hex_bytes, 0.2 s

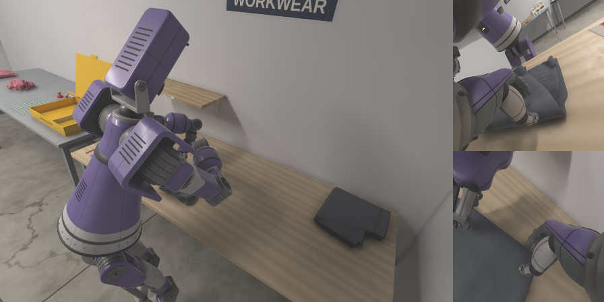R -55 789 1027, -7 99 -12, 47 14 87, 45, tips 15 17 124, 21 77 125, 4 77 125, -13 78 122. L -194 791 1117, -5 99 -13, 32 14 94, 46, tips 15 -17 124, 21 -77 125, 4 -77 125, -12 -78 122. Base. Camera 1639, 4 53 85, 100 -7 0

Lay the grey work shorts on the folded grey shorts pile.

8008008008008008008698008008008008008008008008008008008007FC8067FE8017F480F85A800800800800800800800800800800800800800800800
